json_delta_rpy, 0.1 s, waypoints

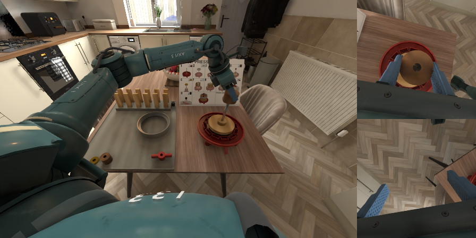R 327 -352 342, 0 0 -100, 0 100 0, 110. L 582 23 249, 25 -52 -82, -90 -43 0, 51. Base. Head 26 43. Camera 104 36 507, 66 32 -68, 43 -90 0

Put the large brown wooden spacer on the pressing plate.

{"right": {"position": {"x": 0.2, "y": 0.1, "z": 0.9}}, "left": {"position": {"x": 0.0, "y": 0.0, "z": -50.0}, "rotation": {"roll": -0.1, "pitch": -0.4, "yaw": 0.0}, "grip": 0.38}, "base": {"forward": 0.5, "left": 0.0, "turn_left": 0.0}, "head": {"pan": -0.1, "tilt": -0.1}}
